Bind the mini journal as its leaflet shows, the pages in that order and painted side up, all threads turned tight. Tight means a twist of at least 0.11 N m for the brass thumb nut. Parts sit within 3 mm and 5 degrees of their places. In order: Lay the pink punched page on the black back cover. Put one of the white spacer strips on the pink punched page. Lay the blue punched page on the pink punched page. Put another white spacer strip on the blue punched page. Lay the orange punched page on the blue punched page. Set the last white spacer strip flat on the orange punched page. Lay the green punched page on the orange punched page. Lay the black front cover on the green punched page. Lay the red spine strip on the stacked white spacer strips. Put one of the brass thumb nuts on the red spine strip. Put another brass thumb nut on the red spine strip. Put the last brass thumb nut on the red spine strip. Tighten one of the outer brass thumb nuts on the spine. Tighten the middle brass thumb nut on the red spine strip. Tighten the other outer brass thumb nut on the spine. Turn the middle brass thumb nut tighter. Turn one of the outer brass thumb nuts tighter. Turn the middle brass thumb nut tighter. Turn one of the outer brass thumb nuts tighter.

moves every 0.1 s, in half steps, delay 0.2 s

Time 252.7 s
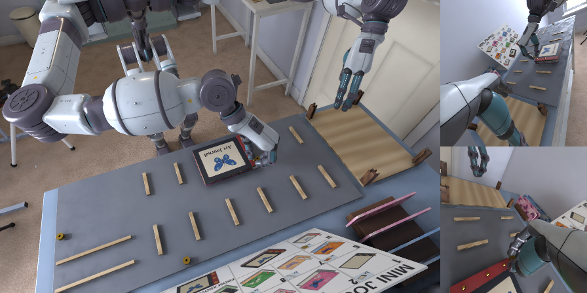C553 R523644350500600500587500451006t521542654i534571655m509568654e386603357 L594627401500600500533500594119t522514652i530370654m506370654e584597532

hold
R499500502
R496502507
R496502509
R495502511
R496502509
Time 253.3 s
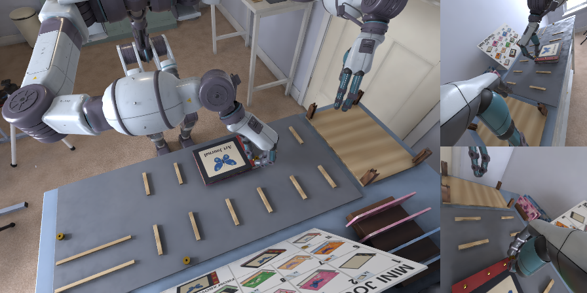C553 R523644351500600500587500451006t521542654i534571655m509568654e385603357 L594627401500600500533500594119t522514652i530370654m506370654e584597532

R494502508
R494502508
R494502508
R498504506
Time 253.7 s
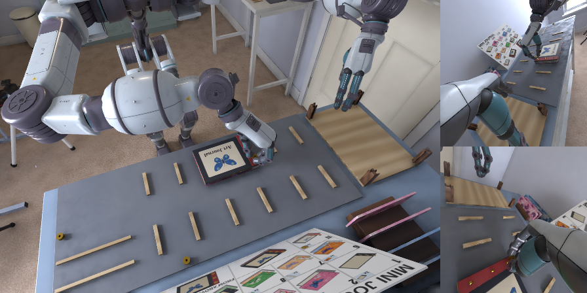C553 R522645353500600500587500451006t521542654i534571655m509568654e384603357 L594627401500600500533500594119t522514652i530370654m506370654e584597532

R501506503
R500508500
R500506500
R500506500
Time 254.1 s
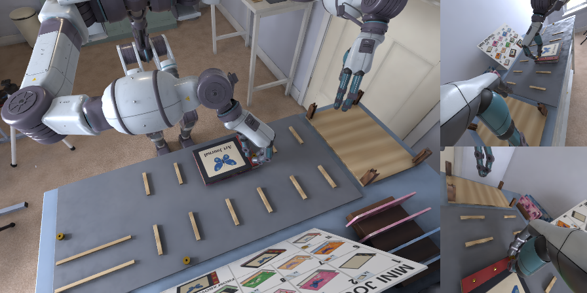C553 R521646354500600500587500451006t521542654i534571655m509568654e384604357 L594627401500600500533500594119t522514652i530370654m506370654e584597532

R500506500
R500506500
R500506500
R500506500
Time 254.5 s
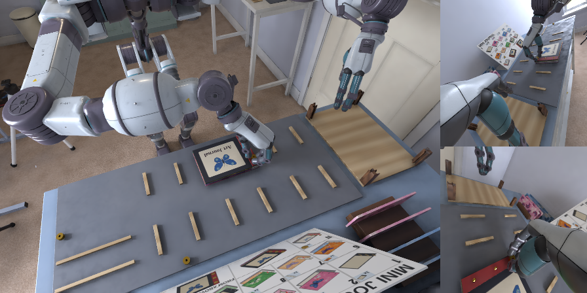C553 R521647354500600500587500451006t521542654i534571655m509568654e384605357 L594627401500600500533500594119t522514652i530370654m506370654e584597532

R500500500
hold
hold
hold
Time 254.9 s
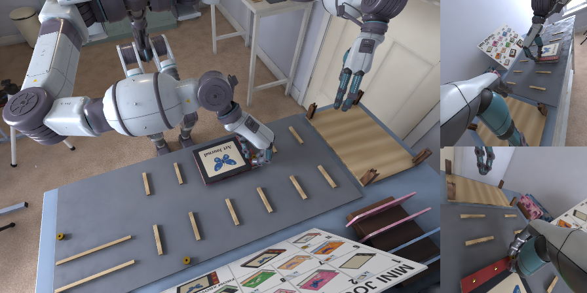C553 R521647354500600500587500451006t521543654i534571655m509569654e384605357 L594627401500600500533500594119t522514652i530370654m506370654e584597532

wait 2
Rt501506498m500497499
Rt500502499i500498499m500499499
Rt500499500i500501500m500501500
hold
Rt500499500i500501500m500501500
Rt500499500i500501500m500501500
Rt500498500i500502500m500503500
Rt500495500i499507500m500508500
Rt501494500i500508500m500511500
Rt501496500i500506500m500508500
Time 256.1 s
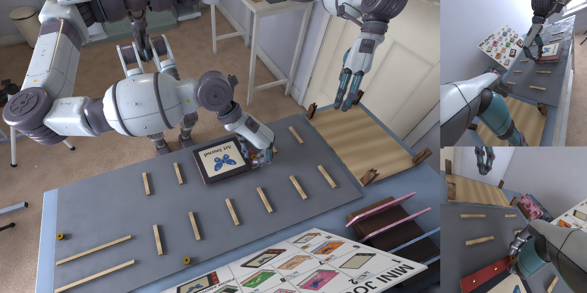C553 R521647354500600500587500451012t521540654i534574655m509572654e384605357 L594627401500600500533500594119t522514652i530370654m506370654e584597532

Rm500503500
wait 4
R497486498
R494470494
R483466472500504500500
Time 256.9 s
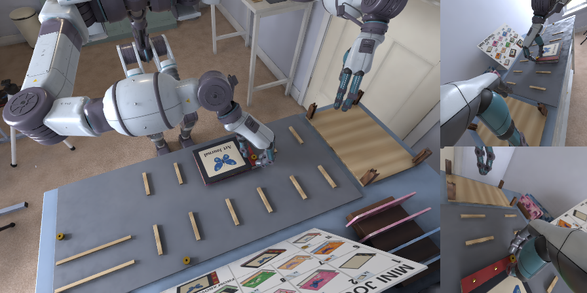C553 R521647354500600500587500451025t521535654i534581655m509581654e384605357 L594627401500600500533500594119t522514652i530370654m506370654e584597532

R464476445500510500500
R448488422500514500500e451490494
R439496411500514500500e446492495
R437498407500514500500e449496497
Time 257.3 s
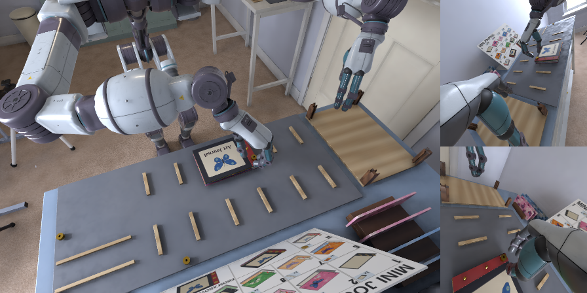C553 R518641348500600500585500448025t521535654i534581655m509581654e380603356 L594627402500600500533500594119t522514652i530370654m506370654e584597532

R439500407500516500500e451496498
R438500409500516500500e455496499
R438502409500516500500e457496500
R438500406497516501500
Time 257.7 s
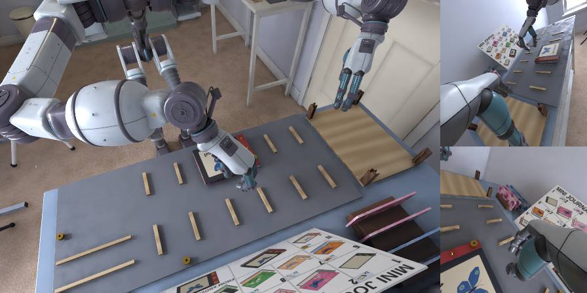C553 R505640329500600500579500439025t521535654i534581655m509581654e369601356 L594627401500600500533500594119t522514652i530370654m506370654e584597532

R438500406497516501500
R439500407500514500500
R438500409500514500500e473494501
R438502409497516501500e478490500
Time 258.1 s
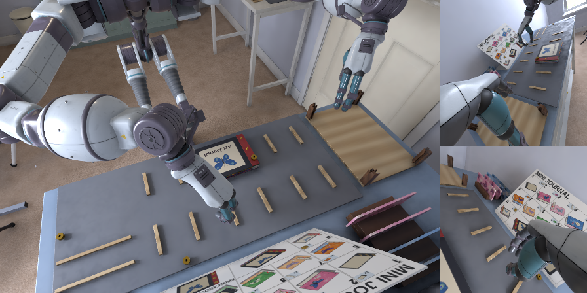C553 R492641310500600500572500430025t521535654i534581655m509581654e361601356 L594627401500600500533500594119t522514652i530370654m506370654e584597532

R442504411497516501500e479494503
R453522430500512500500
R469542456500508500500
R487550479
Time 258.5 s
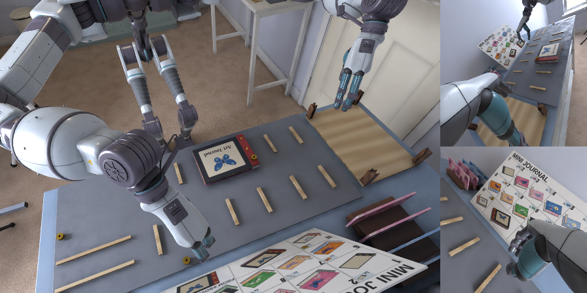C553 R479641290500600500564500423025t521535654i534581655m509581654e357600356 L594627401500600500533500594119t522514652i530370654m506370654e584597532

R497540493
R502520501
R501508503
hold
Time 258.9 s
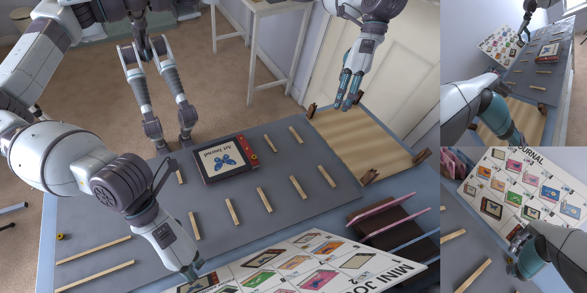C553 R475650284500600500561500421025t521535654i534581655m509581654e356604357 L594627401500600500533500594119t522514652i530370654m506370654e584597532

hold
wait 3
R499504497
R497510493
R496514495
